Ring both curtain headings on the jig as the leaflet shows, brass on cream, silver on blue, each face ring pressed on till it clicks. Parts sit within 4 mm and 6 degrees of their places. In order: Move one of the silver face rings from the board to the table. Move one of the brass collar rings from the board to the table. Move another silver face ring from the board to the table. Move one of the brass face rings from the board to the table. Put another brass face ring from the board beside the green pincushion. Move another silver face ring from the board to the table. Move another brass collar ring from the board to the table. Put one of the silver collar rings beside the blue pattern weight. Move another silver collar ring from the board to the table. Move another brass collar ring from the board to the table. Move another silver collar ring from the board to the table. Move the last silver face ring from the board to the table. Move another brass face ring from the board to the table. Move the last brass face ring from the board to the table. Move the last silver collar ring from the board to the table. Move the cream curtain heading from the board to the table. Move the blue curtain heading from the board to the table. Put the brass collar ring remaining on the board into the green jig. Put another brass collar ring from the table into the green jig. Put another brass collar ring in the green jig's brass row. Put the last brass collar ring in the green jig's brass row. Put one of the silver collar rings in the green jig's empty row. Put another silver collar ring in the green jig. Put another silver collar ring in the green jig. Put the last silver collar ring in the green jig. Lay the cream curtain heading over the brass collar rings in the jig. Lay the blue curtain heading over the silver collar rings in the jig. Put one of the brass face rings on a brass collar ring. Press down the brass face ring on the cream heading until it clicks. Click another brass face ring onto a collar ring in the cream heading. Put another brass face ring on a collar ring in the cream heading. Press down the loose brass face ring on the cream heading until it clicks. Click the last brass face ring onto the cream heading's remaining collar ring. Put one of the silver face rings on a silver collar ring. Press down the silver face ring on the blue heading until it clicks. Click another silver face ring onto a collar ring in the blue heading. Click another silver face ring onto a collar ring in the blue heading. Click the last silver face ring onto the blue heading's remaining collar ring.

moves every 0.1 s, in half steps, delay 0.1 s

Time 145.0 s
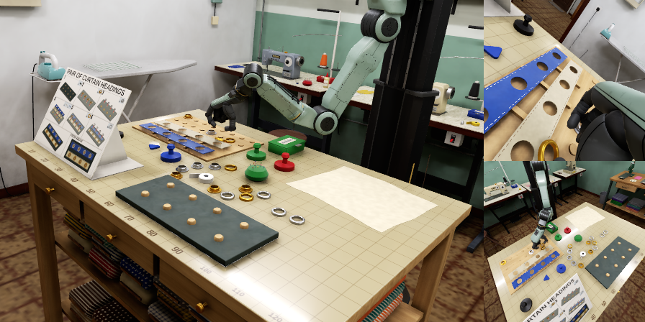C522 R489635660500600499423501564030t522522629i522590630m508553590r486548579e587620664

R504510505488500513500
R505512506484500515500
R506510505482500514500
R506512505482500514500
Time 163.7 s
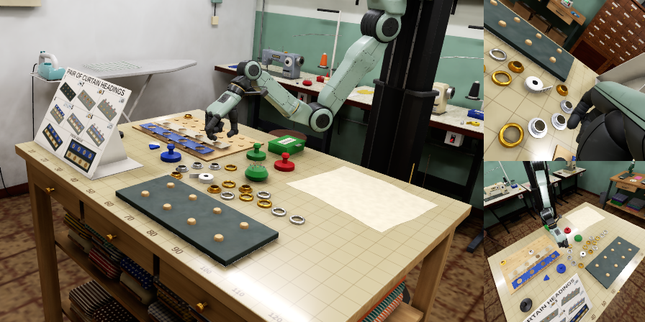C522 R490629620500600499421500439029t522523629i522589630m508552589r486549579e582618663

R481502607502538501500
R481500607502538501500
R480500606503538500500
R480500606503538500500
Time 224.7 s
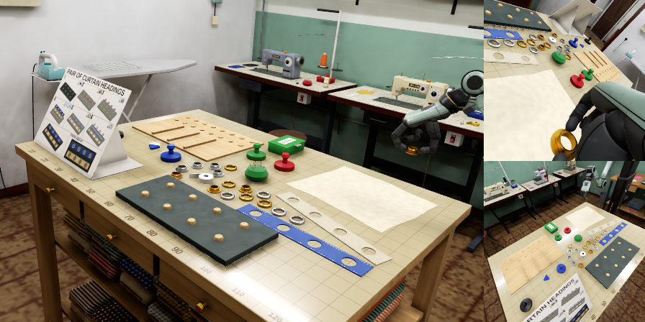C522 R639612566500600500407500538022t523528629i523584630m508554576r486552568e721605513

B495500492
B497500495
B497500497
B492500498
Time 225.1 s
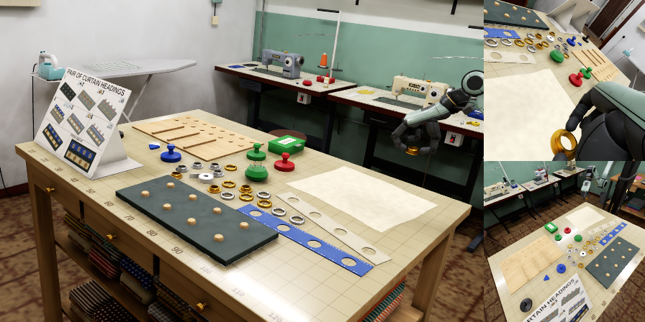C522 R639612566500600500408500539022t523528629i523584630m508554576r486552568e721605512

B486500499
B480500501
B474500502
B468500503
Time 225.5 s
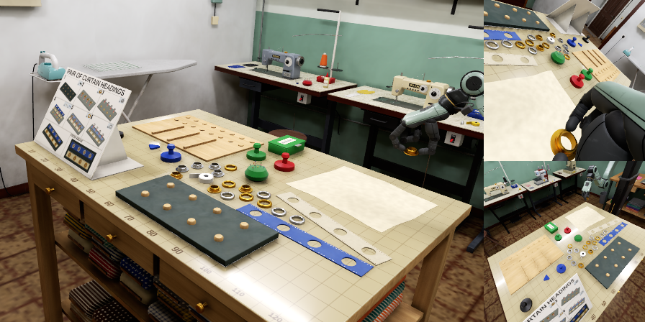C522 R635612561500600500408500540022t523528629i523584630m508554576r486552568e715605505

B463500504
B459500503
B454499502
B450499502
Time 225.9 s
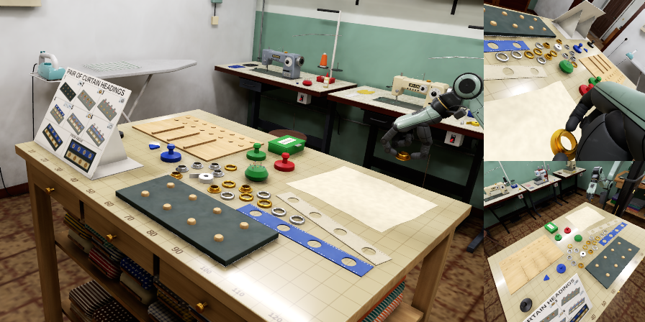C522 R623612548500600500408500539022t523528629i523584630m508554576r486552568e703605492

B446500500
B443500500
B441499502
B439499501
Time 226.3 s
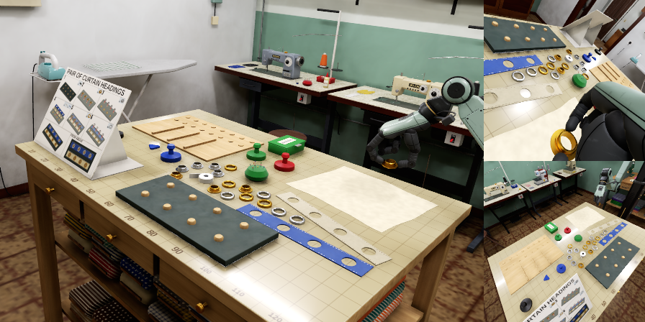C522 R607612529500600500408500539022t523528629i523584630m508554576r486552568e686605472

B438500498
B437500498
B437500501
B437500501
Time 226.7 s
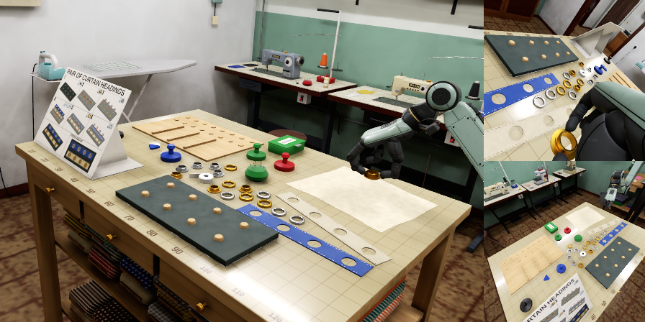C522 R588612508500600500408500539022t523528629i523584630m508554576r486552568e668605451

B438500500
B439500500
B442500501
B445500501
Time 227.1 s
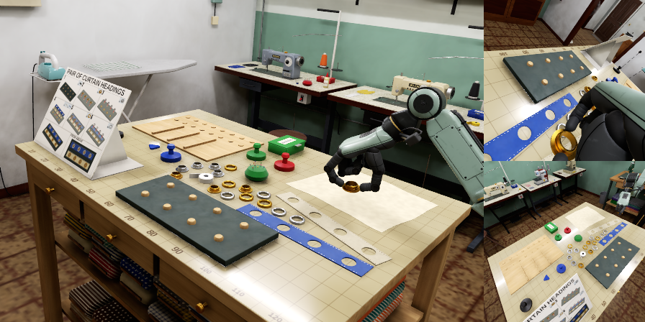C522 R568612484500600500408500539022t523528629i523584630m508554576r486552568e650605431

B448500500
B451500500
B456500500
B461500500
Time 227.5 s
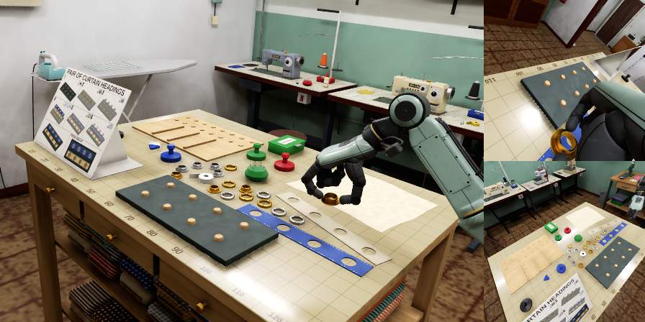C522 R555612469500600500408500539022t523528629i523584630m508554576r486552568e635605414

R502500501 B466500500
B471500501
B476500501
B482500500
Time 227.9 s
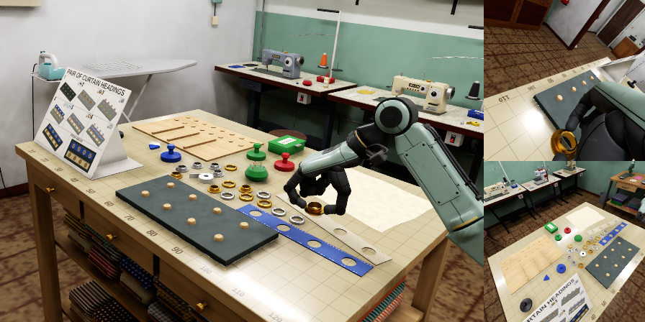C522 R545612458500600500408500538022t523528629i523584630m508554576r486552568e626605404

B489500500
B495500499
hold
hold
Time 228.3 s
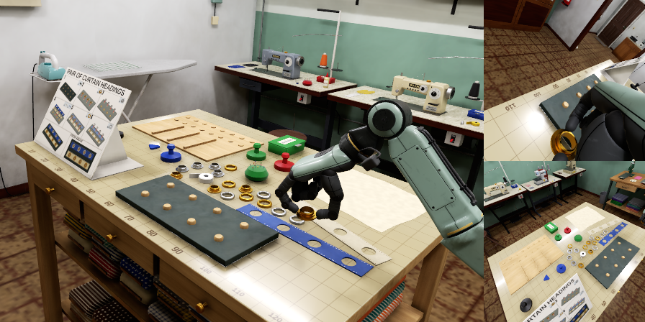C522 R542612455500600500408500538022t523528629i523584630m508554576r486552568e624605401

hold
hold
hold
B499500499
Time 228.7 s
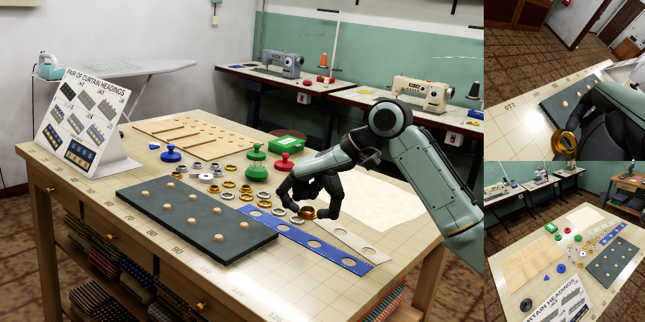C522 R542612455500600500408500539022t523528629i523584630m508554576r486552568e624605402

B496500496
B493500492
B489500488
B485500484
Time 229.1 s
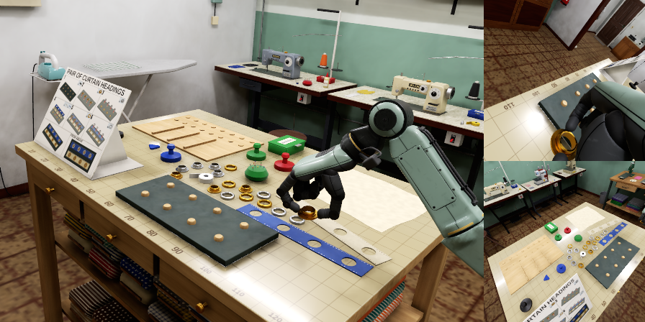C522 R543612455500600500409500541022t523528629i523584630m508554576r486552568e624605400

B482500480
R500500500 B479500476
B476501473
B472501469
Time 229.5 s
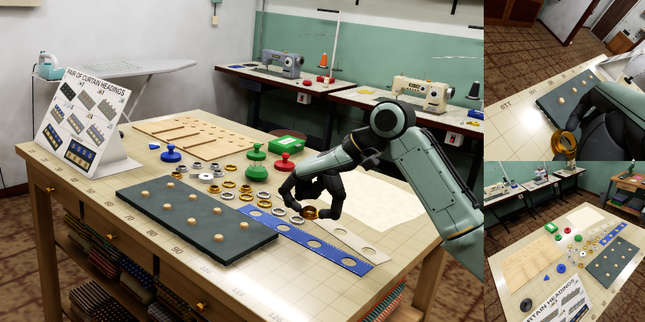C522 R544612456500600500411500546022t523528629i523584630m508554576r486552568e621605395

B469501467
B466501464
R500500500 B464501459
B461502456
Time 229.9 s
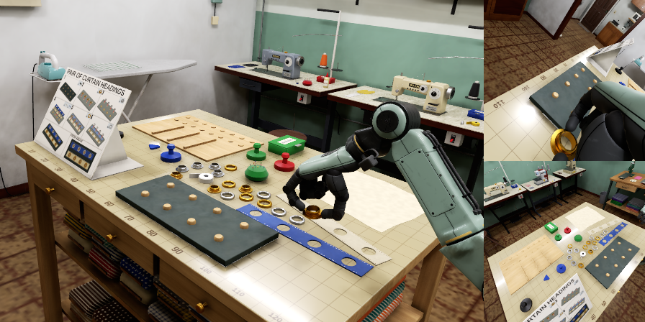C522 R546612456500600500417500556022t523528629i523584630m508554576r486552568e615605387

B458502453
B455502451
B453502448
B451503445
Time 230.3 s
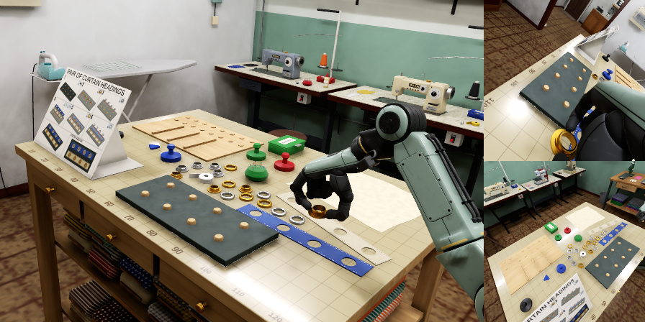C522 R550612457500600500428500569022t523528629i523584630m508554576r486552568e607605378

R500500500 B449503443
B446503442
B445503440
B444503437
